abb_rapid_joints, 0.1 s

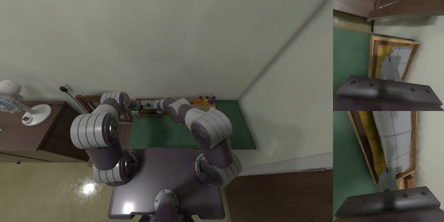R joints -33 41 69 32 -46 21 164, 531 46 50, 46 -1 -89, 89 0 46, 2. L joints 5 27 78 48 79 2 -174, 532 225 49, 45 0 -89, 89 0 45, 2. Torso joints 785. Base. Head 0 58. Camera 12 2 846, 53 0 -85, 0 -100 0
T_ROB_R: MoveAbsJ [-32.7,41.0,68.9,32.0,-45.9,20.6,163.9], vmax, fine, tool0;
T_ROB_R: g_MoveTo 2.3;
T_ROB_L: MoveAbsJ [5.4,27.3,77.6,47.9,78.8,2.4,-173.5], vmax, fine, tool0;
T_ROB_L: g_MoveTo 2.3;
Set_torso [785.0];
Set_base [0.0,0.0,0.0];
Set_head [0.1,57.9];

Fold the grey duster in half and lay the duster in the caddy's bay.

T_ROB_R: MoveAbsJ [-32.6,42.0,67.4,32.6,-44.6,20.7,162.7], vmax, fine, tool0;
T_ROB_R: g_MoveTo 3.0;
T_ROB_L: MoveAbsJ [5.6,28.3,75.7,49.5,78.6,2.4,-173.3], vmax, fine, tool0;
T_ROB_L: g_MoveTo 3.1;
Set_base [0.1,-0.2,0.0];
